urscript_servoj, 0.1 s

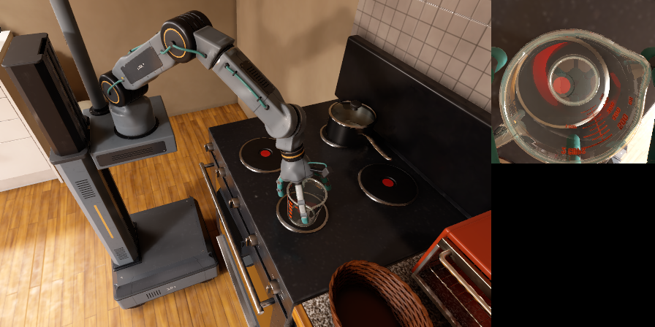R joints 54 49 74 -11 43 112, 466 -556 993, 20 -28 -94, -98 -7 -19, 141, tips 0 -78 146, 68 39 147, -67 39 146. Torso joints 577. Camera 113 -1005 1656, 26 67 -69, 93 -36 0
servoj([0.9407, 0.8552, 1.2981, -0.1906, 0.7424, 1.9628])
rq_move(3)
set_thumb([0.000, -0.078, 0.146])
set_index([0.068, 0.039, 0.147])
set_middle([-0.067, 0.039, 0.146])
set_torso([0.577])

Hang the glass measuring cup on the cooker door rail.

servoj([0.9410, 0.8608, 1.2989, -0.1871, 0.7329, 1.9650])
rq_move(2)
set_middle([-0.067, 0.039, 0.147])
